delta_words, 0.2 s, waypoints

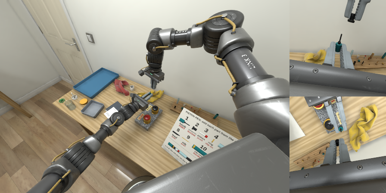R 56 481 519, 0 100 0, -66 1 75, 8. L 36 556 517, 70 0 71, 71 0 -70, 12. Base. Head -20 48. Camera 749, 0 74 67, 100 0 0

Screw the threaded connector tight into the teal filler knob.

R left 16 down 13 near 1 ccw 3 close 8 L right 0 close 12 B500500500
